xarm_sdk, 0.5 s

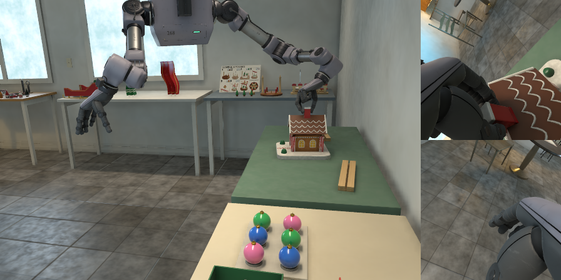R 571 -423 1040, 17 -2 -99, -57 -82 -9, 96, tips 15 -12 123, 26 105 124, 5 106 125, -16 106 122, -40 102 103. L 394 466 996, 30 -15 -94, 41 91 -1, 20, tips 15 -28 124, 22 -63 126, 5 -63 125, -12 -42 57, -28 -39 51. Base. Camera 1767 -334 1299, -93 24 -26, 26 96 -5
right.set_servo_cartesian([571.0, -422.9, 1039.9, -175.0, -8.5, -35.8])
right.set_gripper_position(850)
right.move_thumb(15.0, -12.1, 123.1)
right.move_index(25.9, 105.4, 124.4)
right.move_middle(5.0, 106.3, 125.3)
right.move_ring(-16.1, 106.2, 121.7)
right.move_little(-39.7, 102.0, 103.2)
left.set_servo_cartesian([393.6, 465.6, 996.2, -179.2, 19.8, 155.9])
left.set_gripper_position(178)
left.move_thumb(15.2, -28.1, 124.3)
left.move_index(21.9, -63.3, 125.6)
left.move_middle(5.0, -63.2, 125.4)
left.move_ring(-11.7, -42.0, 56.5)
left.move_little(-27.6, -39.5, 50.8)
base.move(0.0, 0.0, 0.0)

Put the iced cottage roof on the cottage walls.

right.set_servo_cartesian([571.1, -422.7, 1040.0, -175.0, -8.5, -35.8])
right.move_thumb(15.0, -12.0, 123.1)
left.set_servo_cartesian([391.3, 464.6, 984.5, -180.0, 19.5, 155.7])
left.set_gripper_position(49)
left.move_thumb(17.7, -55.7, 113.7)
left.move_index(20.9, -48.0, 120.4)
left.move_middle(5.0, -50.4, 120.1)
left.move_ring(-11.6, -42.1, 56.4)
left.move_little(-27.4, -39.6, 50.7)
base.move(0.2, 0.1, 0.0)
